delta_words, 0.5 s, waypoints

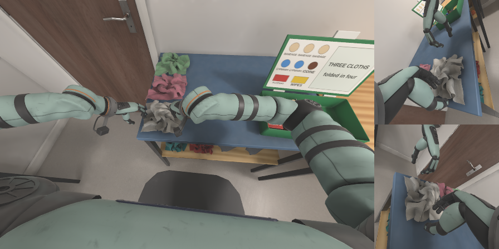R -38 423 251, 1 100 0, -62 0 79, 33, tips 13 16 104, 18 61 105, 4 62 105. L -205 436 257, 0 100 0, -77 0 -64, 34, tips 13 -16 104, 18 -62 105, 3 -63 105. Base. Head 6 54. Camera 1341, -1 88 47, 100 1 0

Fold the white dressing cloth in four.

R left 29 down 30 near 3 tipaway 0 open 2t500500500i500502499m500500500 L left 1 down 18 near 5 ccw 1 close 1t500500500i500500500m500500500 B500501500
